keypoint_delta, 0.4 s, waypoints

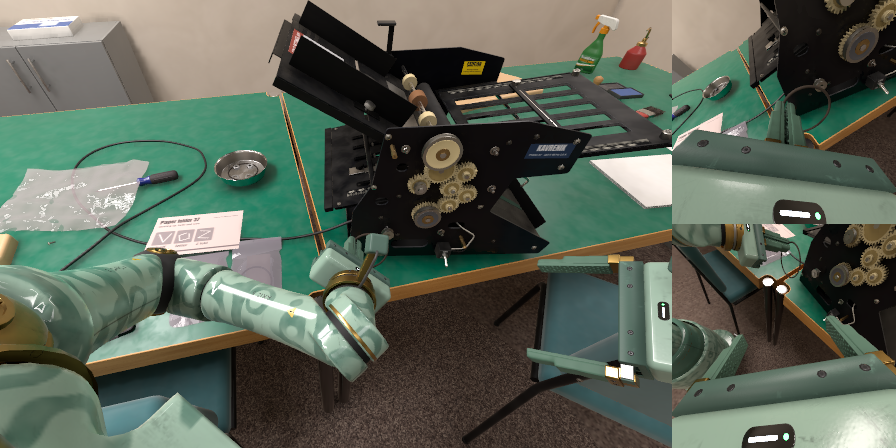R 264 359 202, -64 61 47, 37 -29 88, 110. L 29 414 352, 8 35 93, 81 52 -26, 2. Camera 570, 0 71 70, 100 0 0

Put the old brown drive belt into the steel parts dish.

R500500500500500500500500500 L417499540473512498477521491
